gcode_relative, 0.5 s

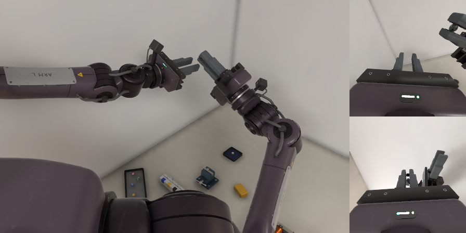R 588 -315 457, 60 61 52, 48 24 -84, 9. L 674 -292 399, 59 -80 -10, -78 -53 -31, 22. Camera -83 -211 763, 81 -3 -59, -5 -100 -2

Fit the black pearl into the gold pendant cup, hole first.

T1 G91 G1 X0.4 Y2.7 Z-0.2 A0.0 B0.0 C0.0 S0.0
T2 G91 G1 X-1.6 Y2.2 Z0.6
